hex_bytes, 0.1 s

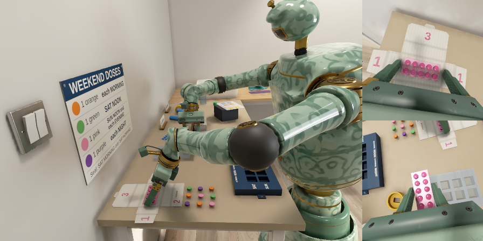R 13 406 879, -5 86 -50, -100 -1 9, 44. L -133 466 632, -49 87 4, 9 0 100, 108. Base. Camera 1283, -3 34 94, 100 8 0

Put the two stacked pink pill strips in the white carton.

800800800800800800A0A7F98177FC800800800063800800800
